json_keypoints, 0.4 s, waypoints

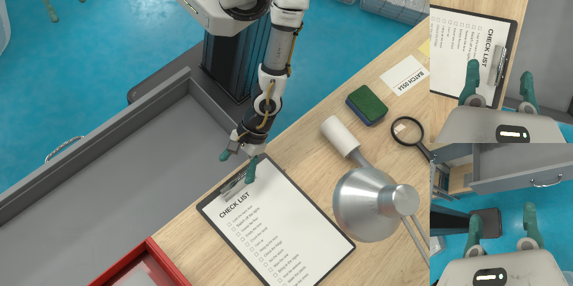R 415 -72 1027, -9 75 -65, 99 10 -1, 72. L 353 485 948, 50 19 -84, 0 -97 -22, 72. Camera 814 800 2180, -34 -29 -90, -75 66 7
{"right": {"points": [425.6, -162.6, 1105.7, 369.4, -77.1, 1027.9, 460.9, -67.5, 1026.9]}, "left": {"points": [292.4, 462.1, 1049.1, 352.9, 440.4, 937.8, 353.0, 530.1, 958.4]}}

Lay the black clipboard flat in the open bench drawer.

{"right": {"points": [425.0, -162.9, 1070.3, 368.9, -77.4, 992.5, 460.4, -67.7, 991.6]}, "left": {"points": [292.6, 461.8, 1013.8, 353.0, 440.1, 902.5, 353.2, 529.7, 923.1]}}
